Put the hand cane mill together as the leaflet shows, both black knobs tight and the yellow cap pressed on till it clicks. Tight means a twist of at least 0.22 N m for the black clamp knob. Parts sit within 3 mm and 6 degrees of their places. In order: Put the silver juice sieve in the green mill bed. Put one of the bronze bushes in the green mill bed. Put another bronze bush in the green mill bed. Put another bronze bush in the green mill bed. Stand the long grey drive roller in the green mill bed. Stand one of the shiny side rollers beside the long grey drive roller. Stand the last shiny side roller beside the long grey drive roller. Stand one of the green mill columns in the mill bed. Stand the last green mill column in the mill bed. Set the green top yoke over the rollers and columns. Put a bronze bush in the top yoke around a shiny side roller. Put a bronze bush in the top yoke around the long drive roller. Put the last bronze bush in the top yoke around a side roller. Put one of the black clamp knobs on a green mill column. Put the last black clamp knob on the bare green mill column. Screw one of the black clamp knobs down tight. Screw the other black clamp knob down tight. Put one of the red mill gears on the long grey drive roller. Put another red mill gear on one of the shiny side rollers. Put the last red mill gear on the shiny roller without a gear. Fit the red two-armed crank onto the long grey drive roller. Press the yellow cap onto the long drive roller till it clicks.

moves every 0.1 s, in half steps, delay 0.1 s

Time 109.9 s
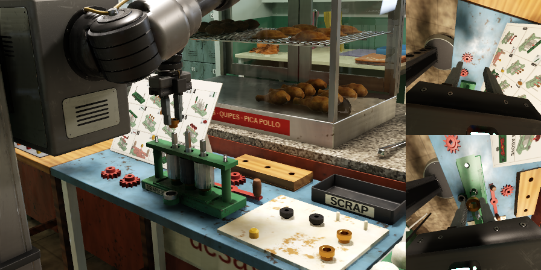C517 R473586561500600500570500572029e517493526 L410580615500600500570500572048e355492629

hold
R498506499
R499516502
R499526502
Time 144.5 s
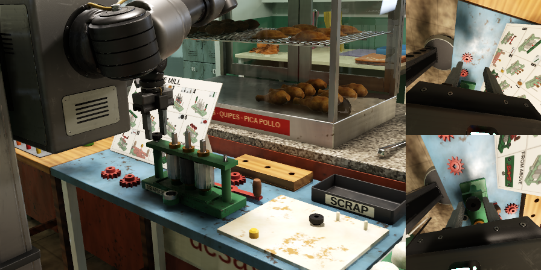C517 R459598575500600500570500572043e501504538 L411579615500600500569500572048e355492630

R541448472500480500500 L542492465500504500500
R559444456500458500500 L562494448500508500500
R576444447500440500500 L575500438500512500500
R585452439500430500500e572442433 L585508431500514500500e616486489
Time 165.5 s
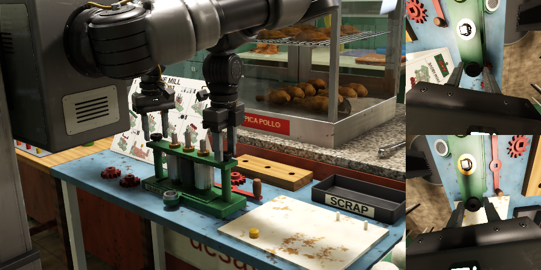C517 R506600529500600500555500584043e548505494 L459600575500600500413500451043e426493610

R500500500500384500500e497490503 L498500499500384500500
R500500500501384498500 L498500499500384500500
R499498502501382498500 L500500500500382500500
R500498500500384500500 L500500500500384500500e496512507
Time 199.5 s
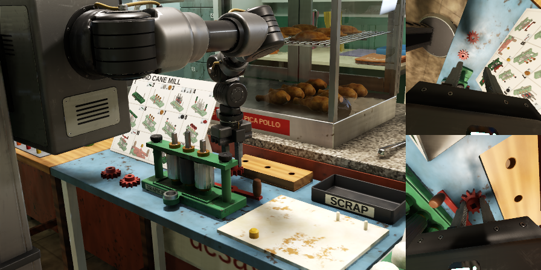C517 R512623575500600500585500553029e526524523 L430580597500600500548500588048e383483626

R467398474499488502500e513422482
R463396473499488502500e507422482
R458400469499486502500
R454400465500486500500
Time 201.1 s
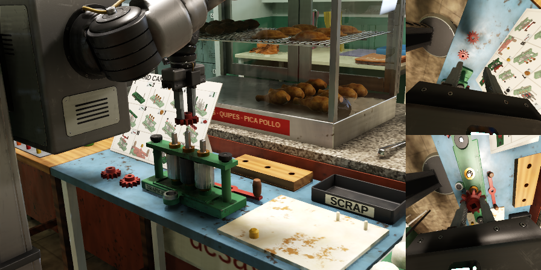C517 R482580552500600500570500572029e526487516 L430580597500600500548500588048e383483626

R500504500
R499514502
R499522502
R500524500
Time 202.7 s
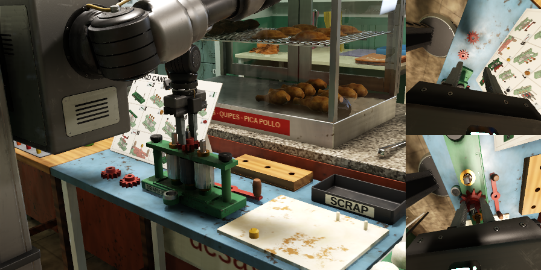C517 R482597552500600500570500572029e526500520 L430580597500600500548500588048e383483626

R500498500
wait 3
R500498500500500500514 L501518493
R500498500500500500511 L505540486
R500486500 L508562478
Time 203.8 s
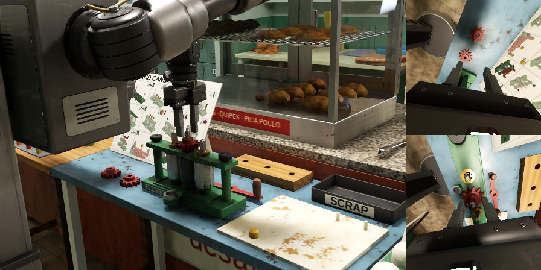C517 R482590552500600500570500572040e527497519 L433598591500600500548500588048e394495627

R551466451500498500500 L514598462e559584493
R571476434 L515588465e552578489
R579478428500498500500 L515576471
R580480424500498500500 L510560477
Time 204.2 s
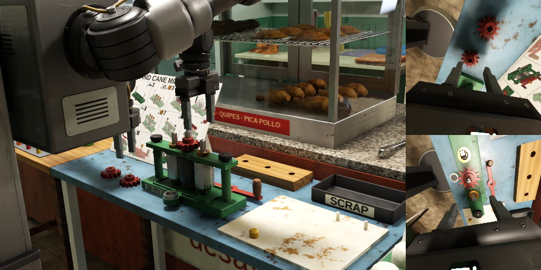C517 R493583542500600500569500572071e534490508 L435617584500600500548500588048e406511626

R579482425500496500500 L505544483
R577482427e547488395 L502522491
R577486427498498499500e540488394
R580488424498498499500e529480390
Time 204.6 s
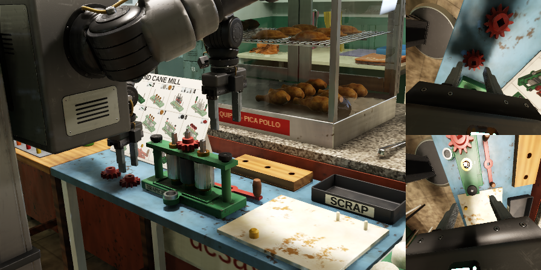C517 R509579527500600501568500574071e546488487 L437625581500600500548500588048e411520624

R580492424e525482386
R580494427500498500500e521496388
R579500425500496500500e519512390
R573504431
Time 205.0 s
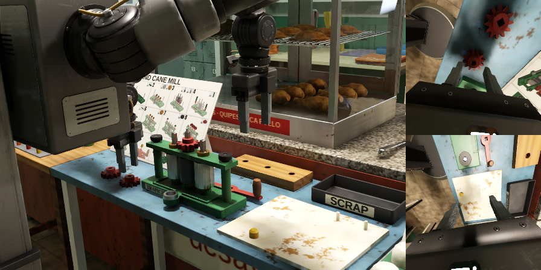C517 R525578512500600501566500575071e551486465 L436624581500600500548500588048e411520624

R564508439498498499500
R551508454
R536508468
R517506483
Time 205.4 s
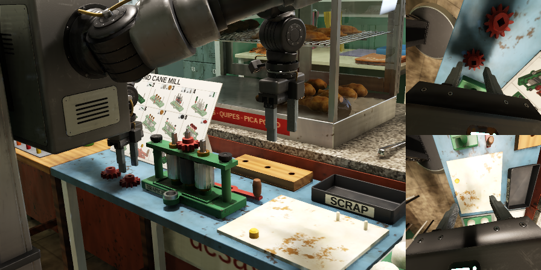C517 R537579501500600500565500576071e554490447 L437624581500600500548500588048e411520624

R505502494
hold
hold
hold
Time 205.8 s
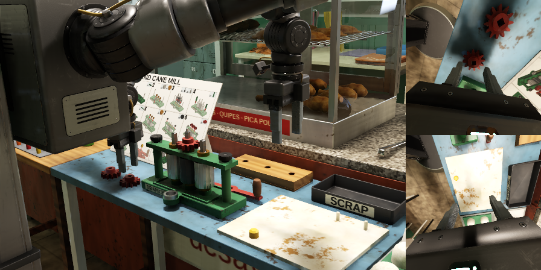C517 R539580499500600500565500576071e554491444 L436624581500600500548500588048e411520624

L499516502500502500500
L499530502
L499538502
L499532502500500500491
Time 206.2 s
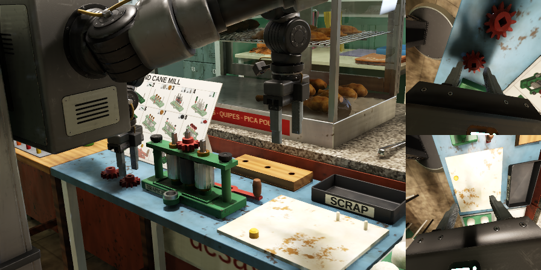C517 R539580499500600500565500576071e554491444 L436628581500600500549500587048e411523624

L497526500
L498516499
L500508500
hold
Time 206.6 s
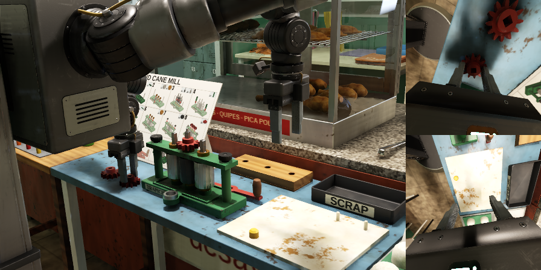C517 R539580499500600500565500576071e554491444 L436633581500600500549500587039e411527624

hold
L500500500500500500461
hold
hold
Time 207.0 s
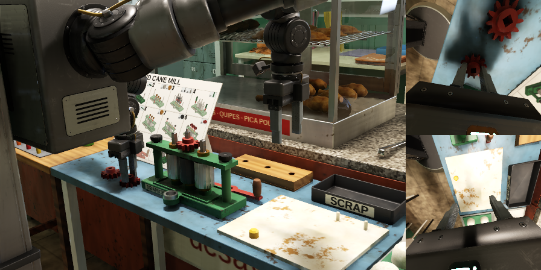C517 R539580499500600500565500576071e554491444 L436633581500600500549500587029e411528624

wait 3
L500490500
L500478500
L500460500
L500444497500502500500e503450503
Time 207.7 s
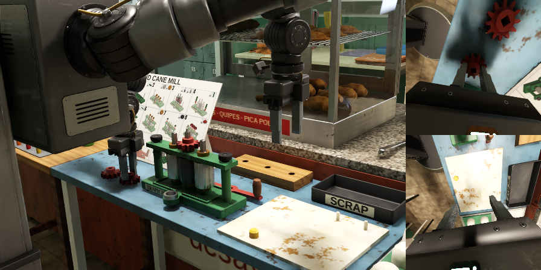C517 R539580500500600500565500576071e554491444 L436630581500600500549500587029e411526624

L504422495500508500500e504426498
L508406494500512500500
L512394492500514500500
L515390489500516500500
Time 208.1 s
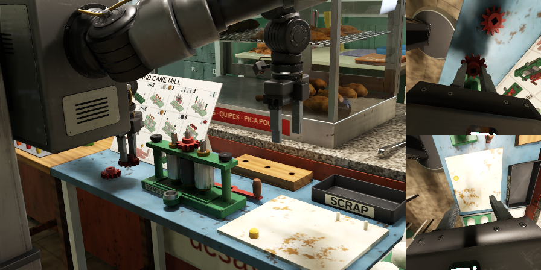C517 R539580499500600500565500576071e554491444 L437614581500600500553500585029e411513624

L523390483500518500500
L528392480500518500500e506404468
L538394475500518500500e510406461
L545398470500516500500e511412457
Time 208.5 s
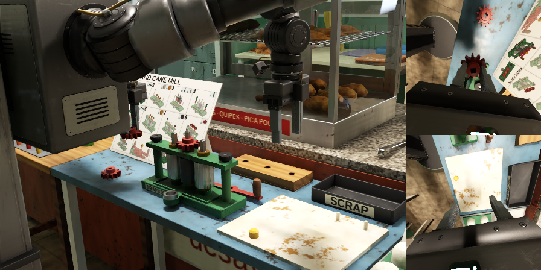C517 R539580500500600500565500576071e554491444 L442592577500600500563500577029e411494620

L554404462500516500500e518422452
L561414458500516500500e528434447
L572424451500518500500e537446442
L579436446500518500500e547458437
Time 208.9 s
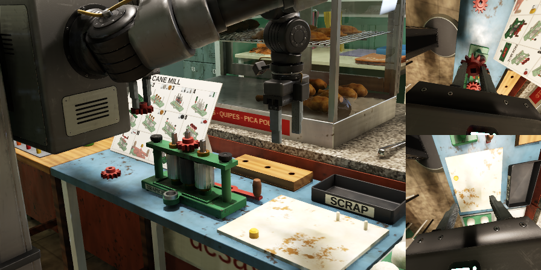C517 R539580499500600500565500576071e554491444 L453574570500600500572500570029e414478611

L584456440500518500500e558474434
L588474439500516500500e566488430
L592500437500516500500e574506427
L590520440498516499500e575520430
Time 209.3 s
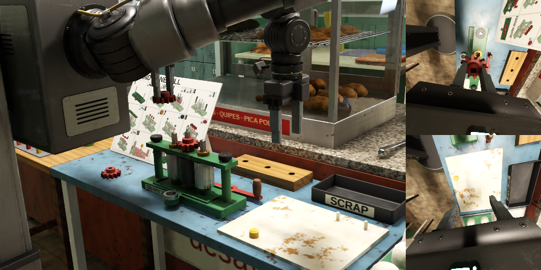C517 R539580499501600500565500576071e554491444 L470566558499600500580500560029e426472597

L583544442498518499500
L573560450500516497500
L557566462501512498500
L543564472501508498500
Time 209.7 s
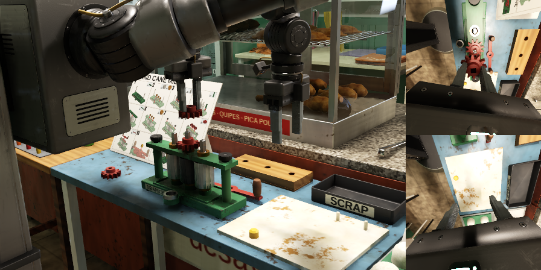C517 R539580499500600500565500576071e554491444 L487575546499600500586501551029e441479584

L527552481
L515538489
L507520495
hold
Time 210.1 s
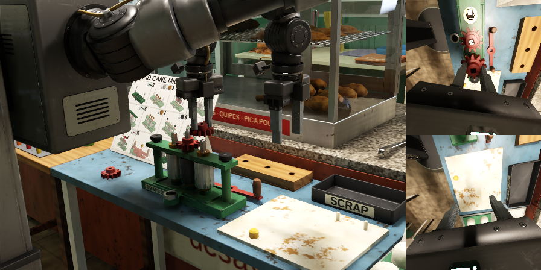C517 R539580499500600500565500576071e554491444 L492585543500600500587500548029e448487578

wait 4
L499498502
hold
L497498500
L497498500
hold
hold
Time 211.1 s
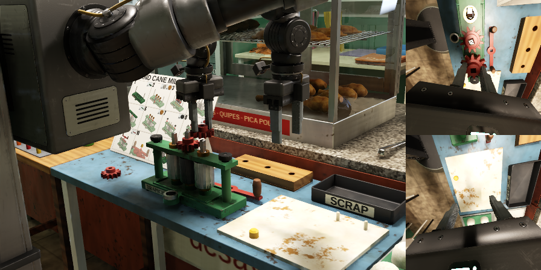C517 R539580499500600500565500576071e554491444 L492586543500600500587500549029e449488578

L500506500
L500514497500502500500
L500522497
L498524499
L500522500
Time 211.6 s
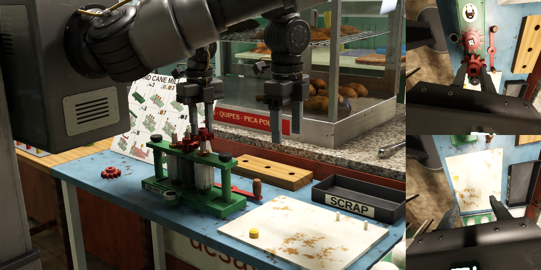C517 R539580499500600500565500576071e554491444 L492588542500600500588500548029e450490577

L500518500e504510498
L500516500e503506497
L498514499
L498514499
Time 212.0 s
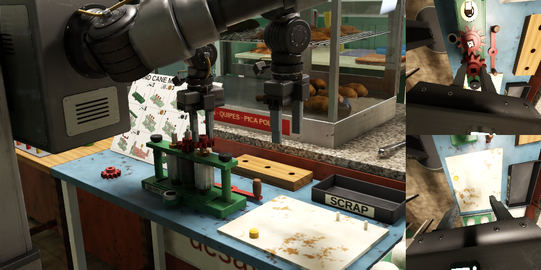C517 R539580499500600500565500576071e554491444 L492593543500600500588500548029e451493577

L500516500
L500514500
L499508502
L497504500
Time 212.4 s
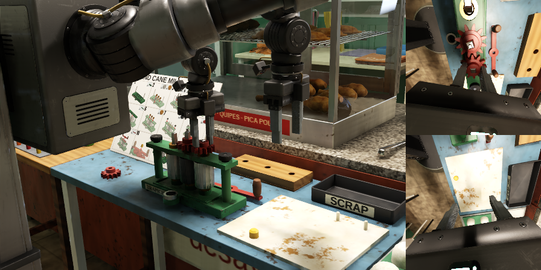C517 R539580499500600500565500576071e554491444 L492596542500600500588500548029e451495577

hold
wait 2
L500498500
hold
hold
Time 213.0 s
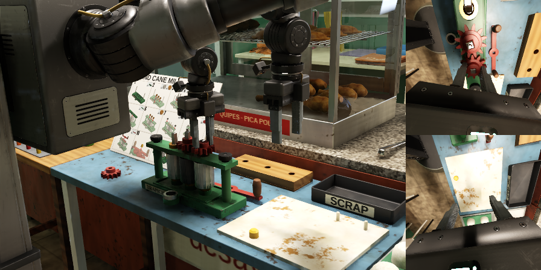C517 R539580499500600500565500576071e554492444 L492596542500600500588500548029e451495577

hold
L500500500500500500514
L500500500500500500511
hold
hold
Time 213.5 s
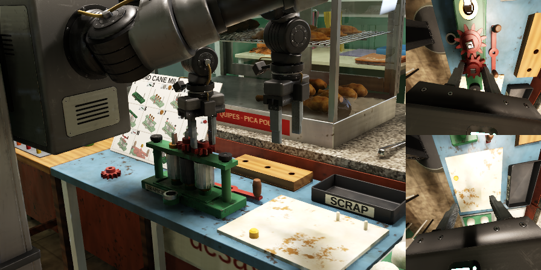C517 R539580499500600500565500576071e554491444 L492596542500600500588500548040e451495577

L497492500
L497476500
L490460505500500500508
L476450519
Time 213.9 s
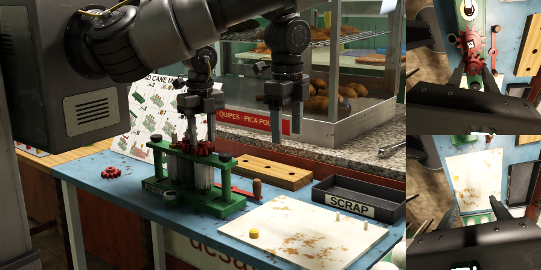C517 R539580499500600500565500576071e554492444 L492593543500600500588500548040e451494577

L454448534
L437450551
L423462560500498500500e437456569
L417478565
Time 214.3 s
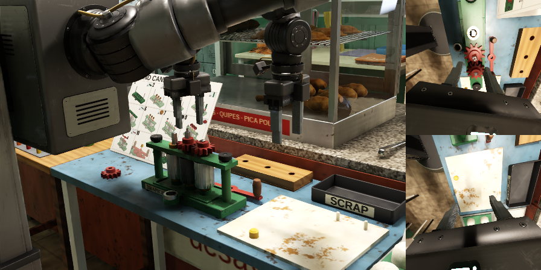C517 R539580499500600500565500576071e554492444 L482583550500600501588500548048e444486585

L412494567499498502500
L414510565
L415524567
L418534564e440516562
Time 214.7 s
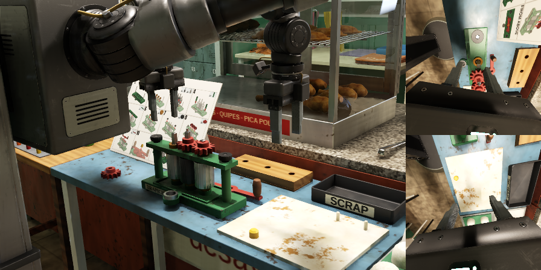C517 R539580499500600500565500576071e554492444 L465583563500600500587500549048e430482601

L418542564500498500500e440522559
L420548561
L423554558
L426560557502498501500
